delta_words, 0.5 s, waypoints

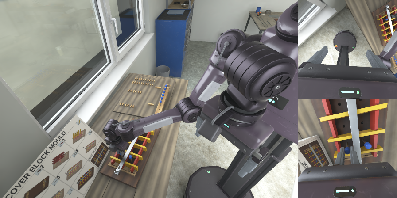R -194 763 434, 0 100 0, 89 0 -46, 14. L 146 334 191, 0 100 0, -55 0 84, 110. Base. Camera 854, -4 66 75, 100 5 0

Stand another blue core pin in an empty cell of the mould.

R down 6 ccw 1 open 15 L right 0 tipaway 0 B500500500
